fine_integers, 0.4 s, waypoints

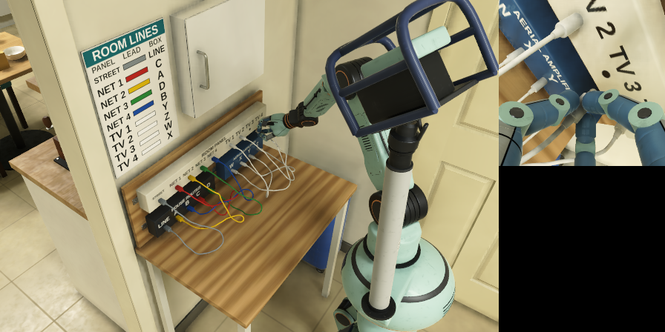R 605 -217 216, 78 3 -63, 34 -86 38, 8, tips 0 -11 148, 9 4 146, -11 10 146. Base. Camera -186 913 1200, 46 -61 -64, -80 -60 -1
60503,-21666,21586,25633,7271,12334,797,0,-1116,14752,855,436,14624,-1102,1046,14620,0,0,0

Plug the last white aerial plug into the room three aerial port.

62465,-21781,21145,25567,7308,12406,0,0,-308,14338,874,504,14651,-394,-76,14090,56,-1,-1
